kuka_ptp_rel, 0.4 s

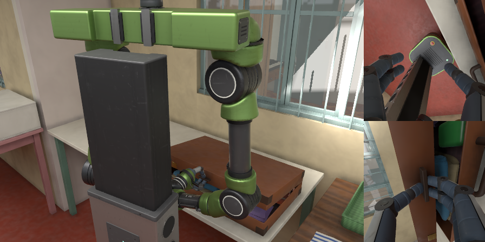R joints -82 -12 84 -104 -98 -73, 347 1 937, 89 -18 -42, -41 8 -91, 2, tips 0 -8 142, 12 11 145, -12 11 145. L joints 9 -25 132 27 -93 128, 296 221 953, -18 9 -98, 64 -75 -18, 69, tips 0 44 145, 12 -43 147, -12 -42 146. Torso joints 739. Base. Camera -680 -507 1699, 79 47 -39, 50 -86 -2

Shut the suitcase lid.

R: PTP_REL {A1 -1.39, A2 3.56, A3 -11.04, A4 -1.02, A5 -4.40, A6 6.52}
R: GRIP(0.0)
R: SET_index({index_x 0.0, index_y -1.2, index_z -1.2})
R: SET_middle({middle_x 0.0, middle_y -1.1, middle_z -1.0})
L: GRIP(69.3)
